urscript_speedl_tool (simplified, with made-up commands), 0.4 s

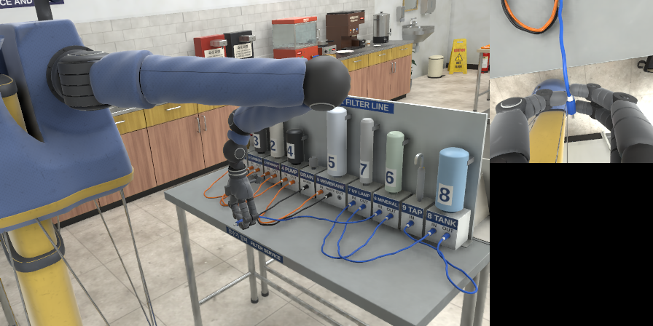R -65 709 1270, 1 100 0, 48 -1 -87, 5, tips 0 -17 159, 15 6 160, -15 16 160. Camera 788, -3 36 93, 100 8 0

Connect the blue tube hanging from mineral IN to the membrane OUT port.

speedl(in_tool([0.034, -0.002, -0.058, 0.03, -0.18, 0.87]), a=5)
rq_move(255)
set_thumb([0.000, 0.000, 0.000])
set_index([0.000, 0.000, 0.000])
set_middle([0.000, 0.000, 0.000])
